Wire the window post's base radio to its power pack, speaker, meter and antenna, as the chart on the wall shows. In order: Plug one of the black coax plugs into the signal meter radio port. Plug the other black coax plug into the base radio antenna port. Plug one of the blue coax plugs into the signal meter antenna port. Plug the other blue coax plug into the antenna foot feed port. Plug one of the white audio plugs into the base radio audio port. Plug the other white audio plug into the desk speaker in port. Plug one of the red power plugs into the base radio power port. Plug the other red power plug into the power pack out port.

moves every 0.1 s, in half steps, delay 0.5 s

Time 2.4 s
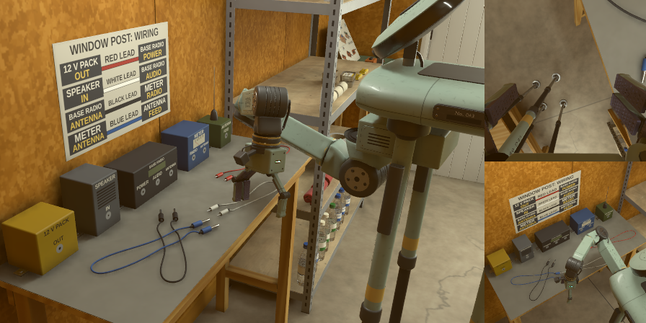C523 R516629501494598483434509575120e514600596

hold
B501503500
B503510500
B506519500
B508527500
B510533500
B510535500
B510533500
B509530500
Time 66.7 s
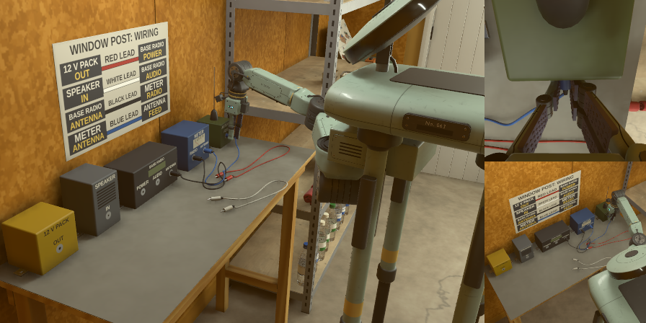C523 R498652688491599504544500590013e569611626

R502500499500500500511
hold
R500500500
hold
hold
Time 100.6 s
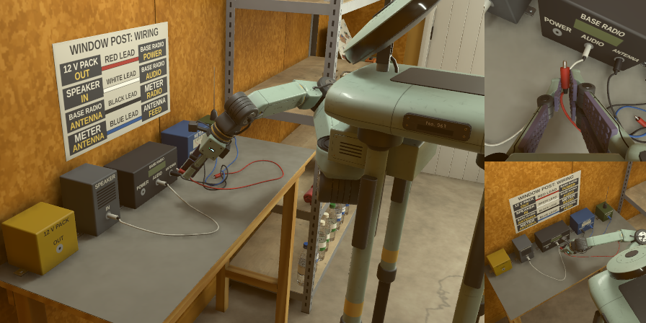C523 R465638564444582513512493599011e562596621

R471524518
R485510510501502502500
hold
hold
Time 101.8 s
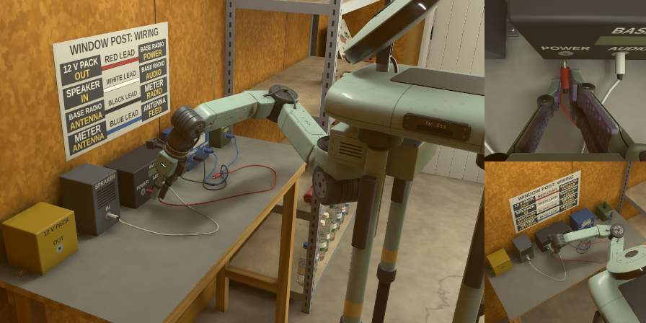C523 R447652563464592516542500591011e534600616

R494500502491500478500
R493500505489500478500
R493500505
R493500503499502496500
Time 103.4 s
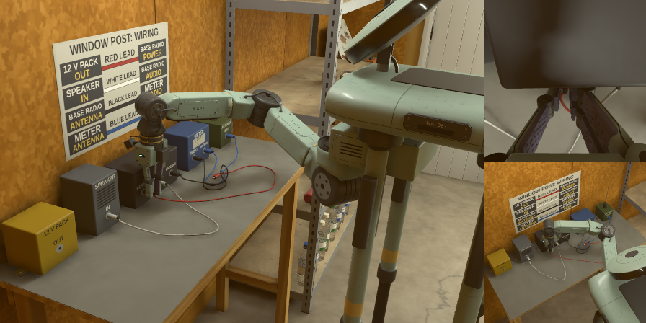C523 R442651565495600503544499590011e521603610

R502500499
hold
R502500499
hold
hold
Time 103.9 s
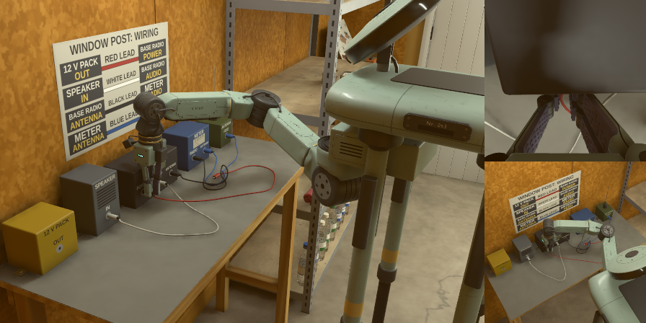C523 R441651565496600503544499590011e521603610

R502500499500498500513
hold
hold
hold
hold
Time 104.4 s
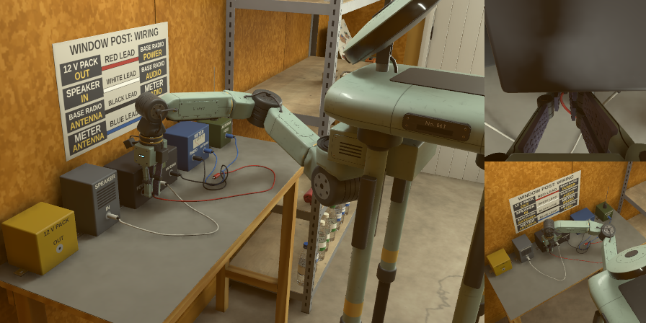C523 R441651565494600503544500590011e522603610

hold
R502492499
R506478498
R517456500501498504500
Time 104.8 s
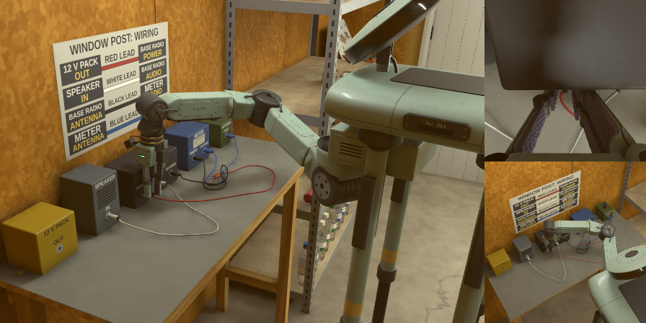C523 R442651565494600503543500590024e522603610

R532432505503492512500
R543430517508484525500
R551448536516480541500e607496548
R552472548522480549500
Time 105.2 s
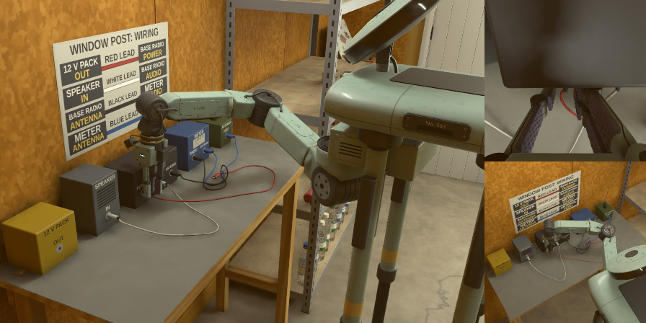C523 R442649565494600503543500590024e522602610

R550484555529480551500
R549490558534482547500
R550492560540484542500
R556494564544484530500
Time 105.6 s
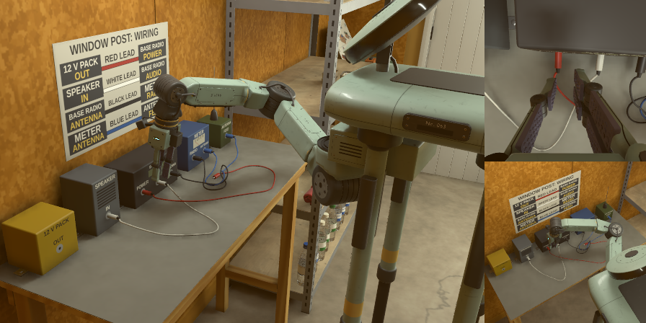C523 R451636568475596508534501594024e537597616

R565496571546484512500
R573500581546484497500
R574504584543486483500
R575506586538486472500
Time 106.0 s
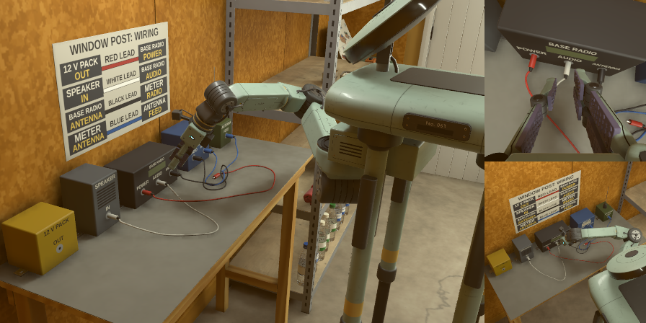C523 R461633581441577524522487597024e566603624

R577506586533484465500
R574508583519480460500
R566510573496476457500
R557510561479470457500
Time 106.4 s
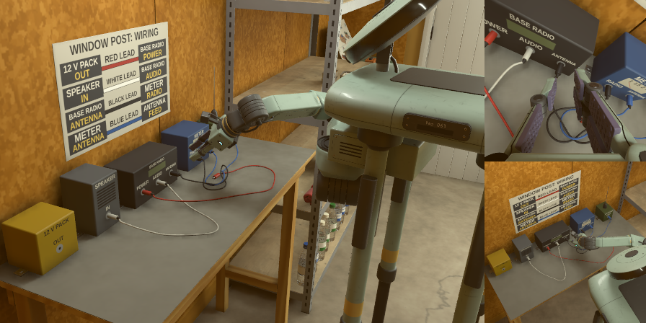C523 R476633597436565540510456589024e590606622

R550510551467466461500e512528502
R549512547461464466500
R546516546456464470500
R542526541456466477500
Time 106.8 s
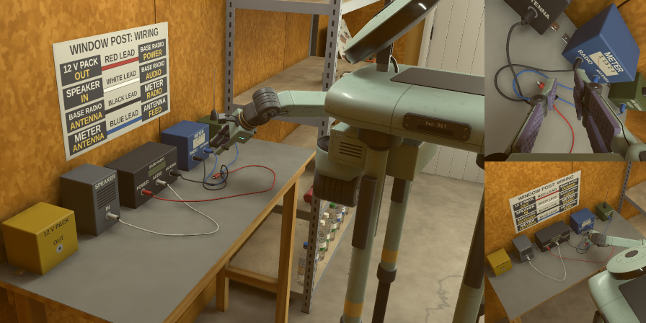C523 R492635615449576540483446582024e608607616

R537542535459468484500
R527550526470474490500
R511546513485484495500
R501530502495492498500
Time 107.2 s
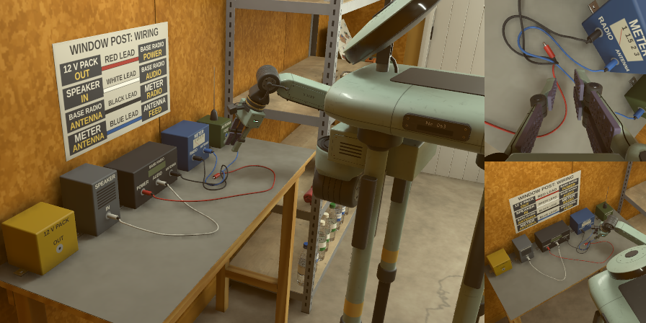C523 R502637626465593505451477584024e608613617

R500512500
hold
hold
hold
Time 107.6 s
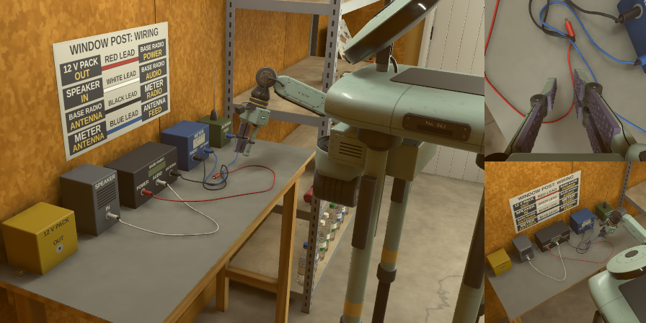C523 R508647631474594478435500576024e605622620

R495502498503500497492
R488506496506498493500
R479510491514492486500
R474514489520488479500
R470520488525486475500
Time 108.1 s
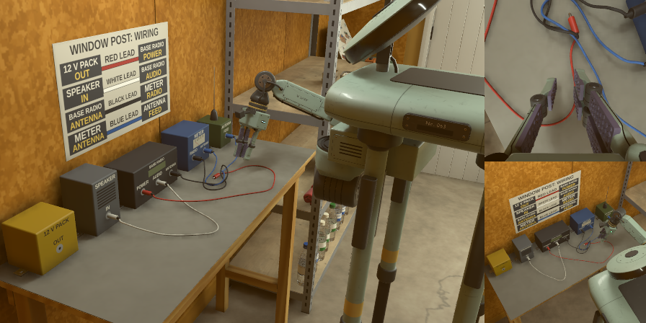C523 R508648631474594477434500575024e605623620

R472526490526486474500
R483534494520490481500
R493538498515492488500
R500530500
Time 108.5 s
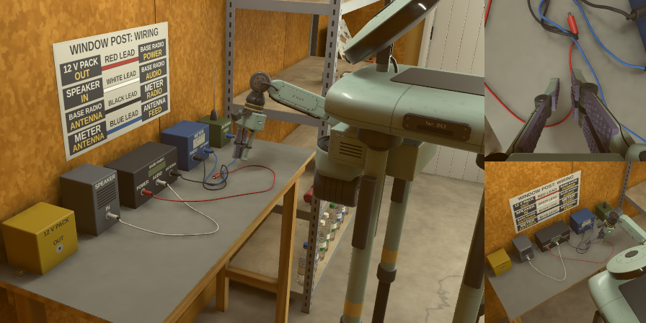C523 R505650630482597483431500572016e598617622

R500518500502500499484
R500508500
R500504500500500500500
hold
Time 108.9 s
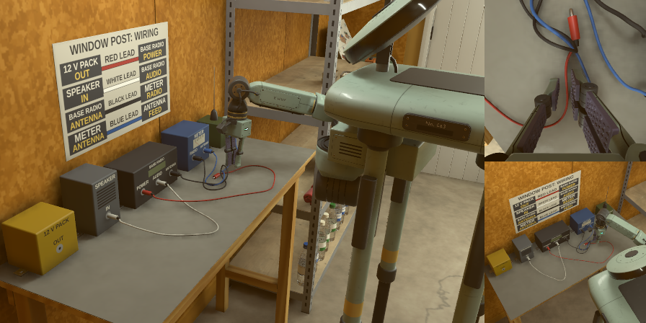C523 R500656628499600498425500566016e589612624

hold
hold
hold
hold
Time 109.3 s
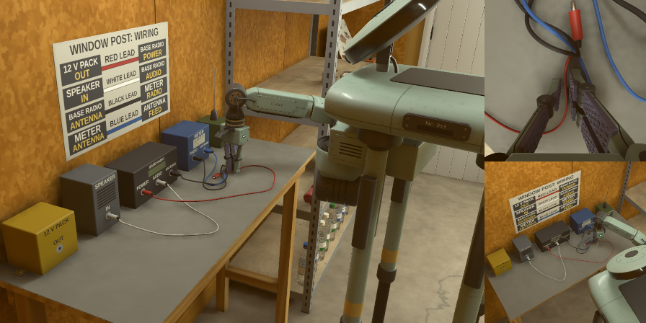C523 R500660628500600500425500566004e589613624

R507498502
R515494505
R529484508e530480488
R539476510e538460481
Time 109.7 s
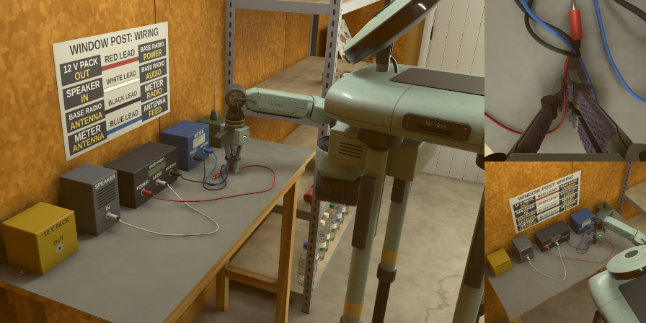C523 R500660628500600500424500565003e589613624

R543464511e537460479
R541456505
R538452502
R536450499
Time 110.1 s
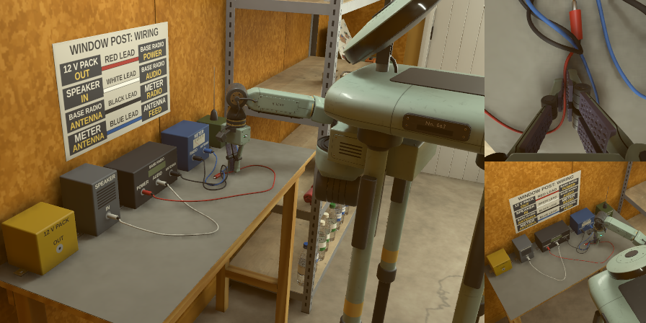C523 R502659629500600500424500565003e592612623

R537452496
R534460493
R524472495
R514482497
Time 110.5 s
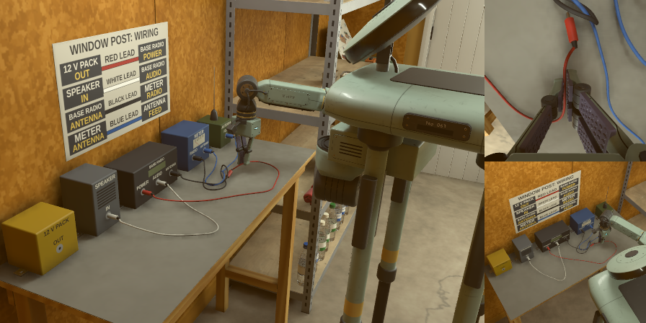C523 R511651630500600500424500565003e600605618

hold
R502498499
hold
hold
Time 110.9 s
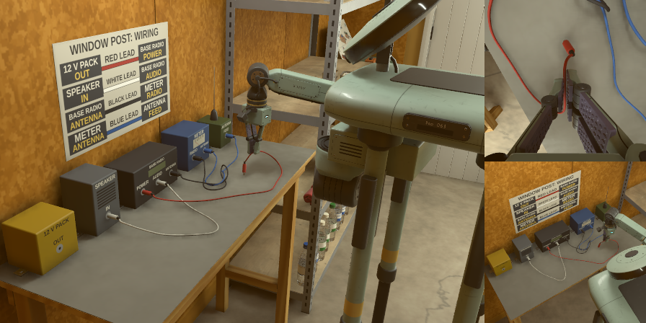C523 R518641630500600501424500565003e606602615

hold
hold
hold
hold
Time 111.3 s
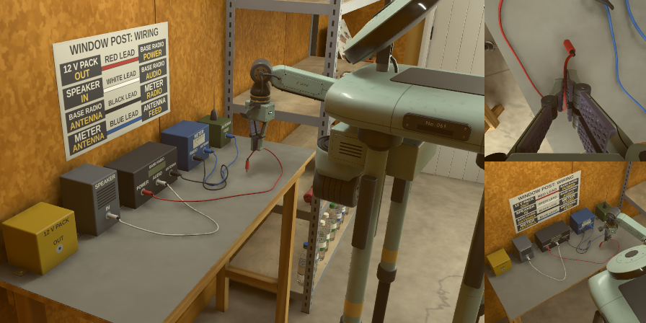C523 R520640629500600500424500565003e606601615

hold
hold
hold
hold
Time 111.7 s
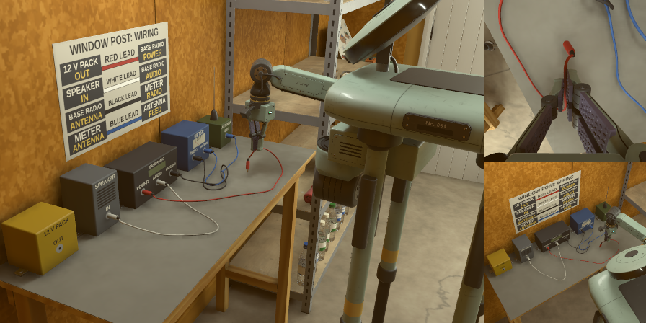C523 R520640629500600500424500565003e606601615

hold
hold
hold
hold
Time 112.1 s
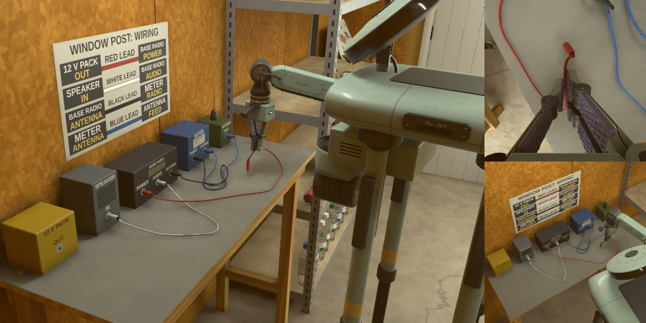C523 R520640629500600500424500565003e606601615

R501506502
R501516502
R503530503
R503542503
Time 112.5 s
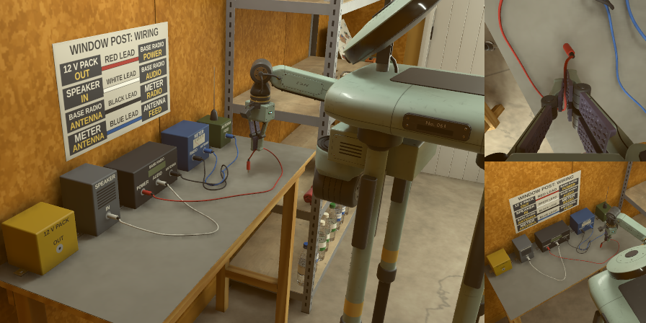C523 R520640629500600500424500565003e606601615

R505552507
R506552509
R506552510
R507544512
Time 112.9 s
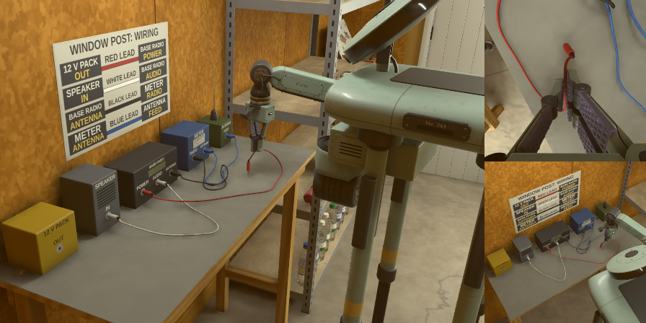C523 R520642630500600500424500565003e607603615

R506534510
R505520507500500500518
R501508504
R501502502
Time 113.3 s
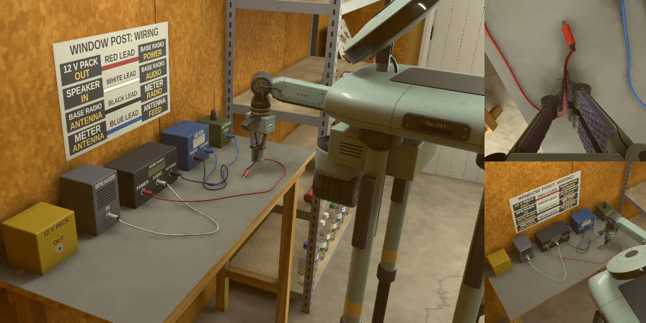C523 R521653631500600500424500565003e609609616

hold
hold
hold
R500498500500500500503
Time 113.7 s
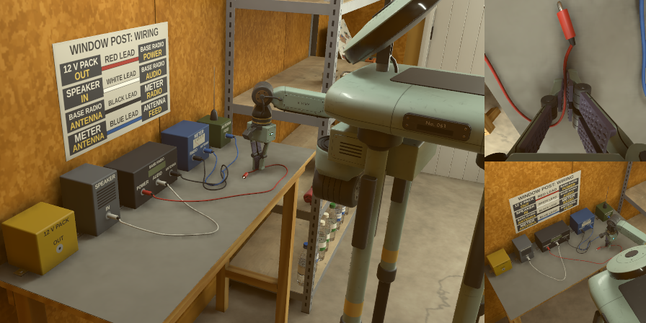C523 R522659633500600500424500565007e610611616

R500492500
R500482500499498503500
R496464495494494507500
R494454490487488511500
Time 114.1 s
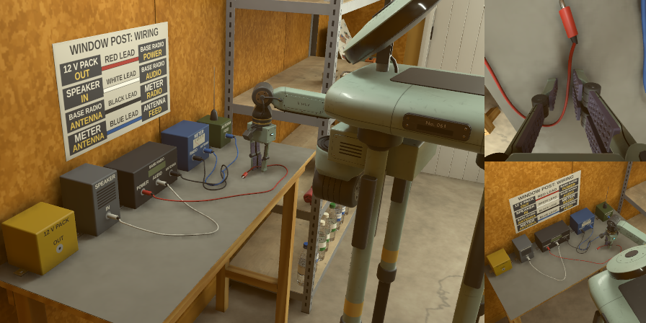C523 R522659633500600500424500565021e610612616

R482462477482484514500
R476476467480484514500
R477488470483488511500
R484494481490492506500
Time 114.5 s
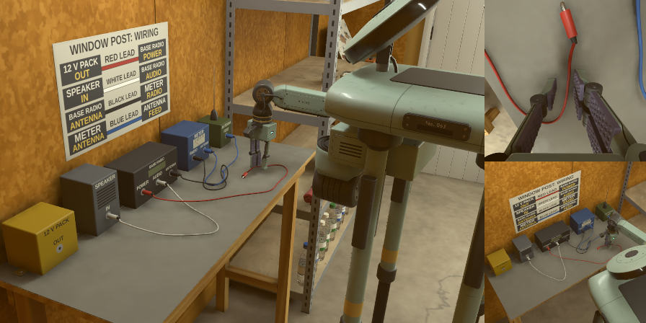C523 R522655633498600498423500564024e610611616

R492498490
hold
hold
hold
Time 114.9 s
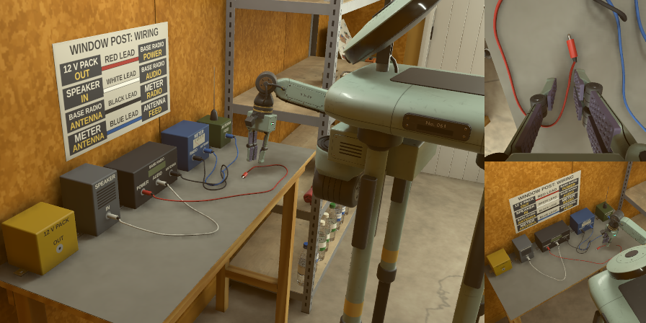C523 R518649627490598485417500555024e609614617

R492502497502496499500
R484506493504492499500
R473512487509482494500
R467522483514472492500
R475536486516472491500
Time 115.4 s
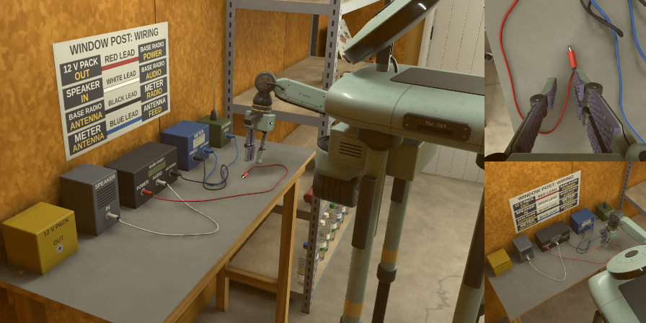C523 R517649626489598483416500554024e608614617

R490544496513478495500
R497538499
R500526500502496499476
R500512500
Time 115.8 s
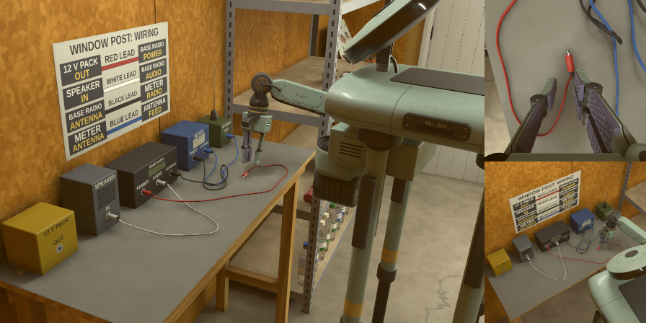C523 R513651624493599486411500546024e602613620

hold
hold
hold
hold
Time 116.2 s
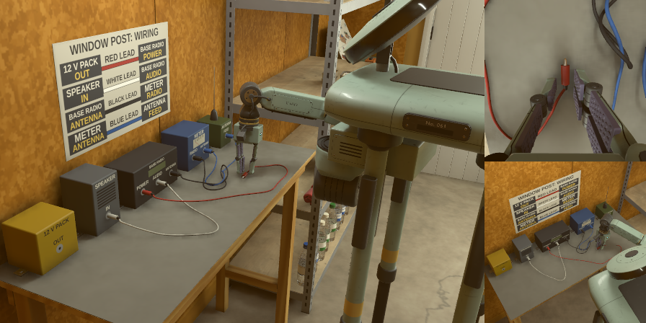C523 R510659623498600493406500533024e600615621

hold
hold
hold
hold
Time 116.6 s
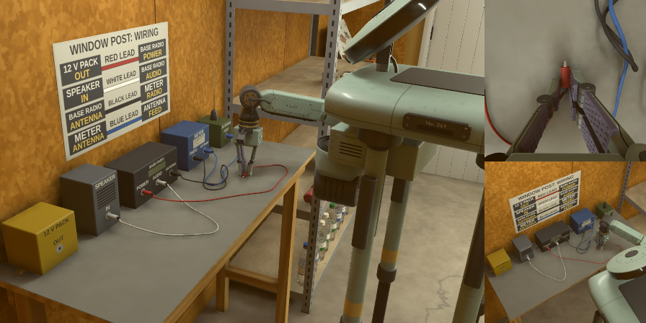C523 R510660623498600493406500533012e600615621

R500484500
R499466498501502502500
R493436488501508504500e497442488
R483418472501514504500e496412480
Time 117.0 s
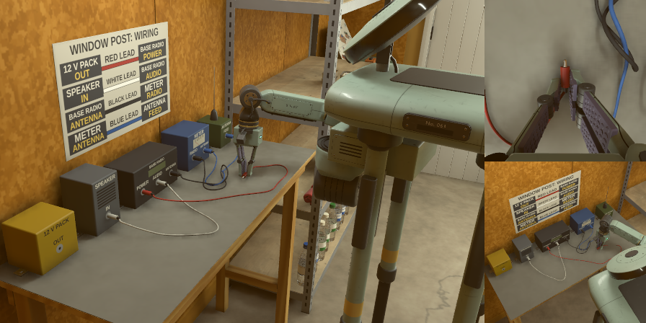C523 R510660623498600493406500533011e600615621

R464424441506522509500e485424484
R446448414508526514500e473462498
R435468397507530519500
R434480393504532522500
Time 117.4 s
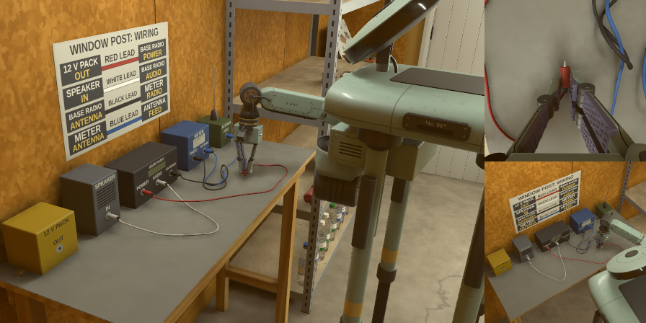C523 R510655622497600494406499534011e600610620

R434488393501534525500e457480504
R433490391498534527500e439510520
R433494391493534526500e430508519
R434496395488534524500e420508517
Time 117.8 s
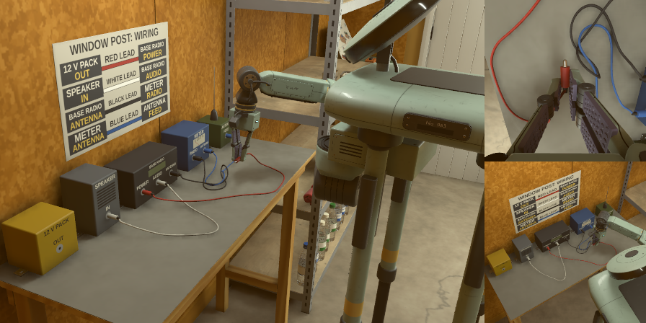C523 R501641608489599500413491549011e595598618

R434494393484534524500e416498510
R434496395479532523500e410502506
R436498392477532524500e401504501
R436500394477532522500e394514499
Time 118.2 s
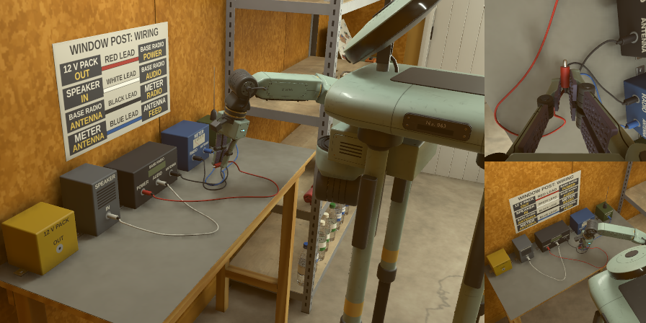C523 R488638585473596506431476568011e583595620

R434500393474530521500e388514489
R434500395473528519500e392506478
R433500391472528516500e377514467
R433500391473528508500e376504453
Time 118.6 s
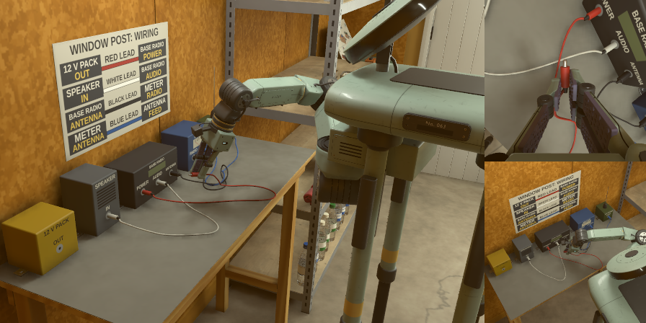C523 R474637563458591503455476586011e563594621

R433504391477526501500e373502436
R431504392479526495500e370512422
R431506392484528491500e377504407
R429506393489530489500e378508387
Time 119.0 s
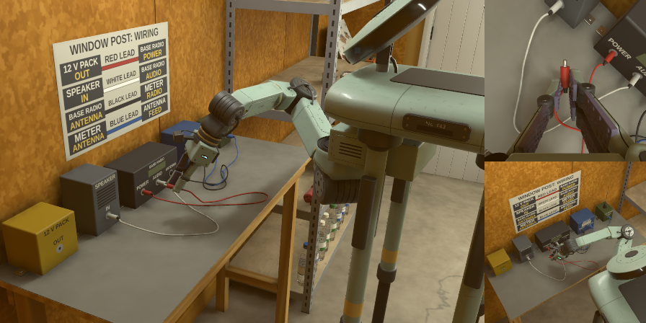C523 R460637540446584498478489597011e538596616

R430508394497532486500e387510373
R429512397501534487500e401506359
R425518403504532490500
R423526414507530491500
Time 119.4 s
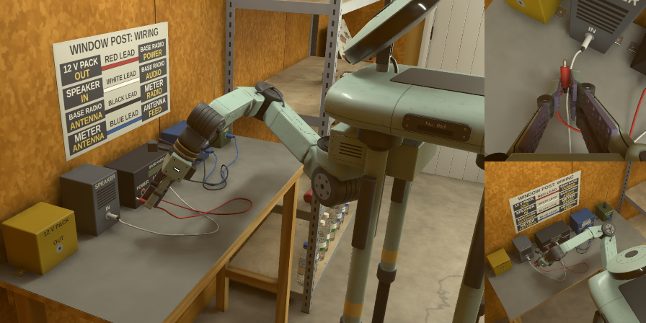C523 R446637516447584494498505600011e511597599

R423546453509528494500
R431562493506522500500
R446552515503514501500
R464532518
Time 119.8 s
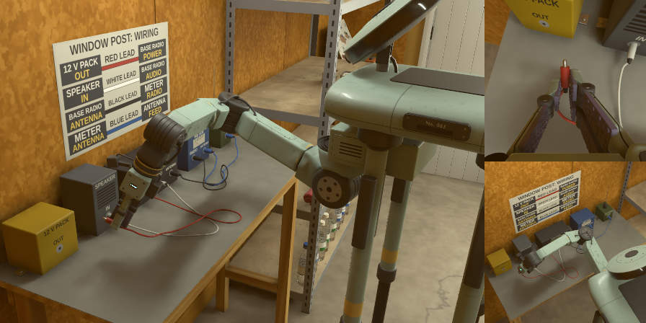C523 R431639494456590505522506597011e490598570

R479514513501502502500
hold
hold
hold
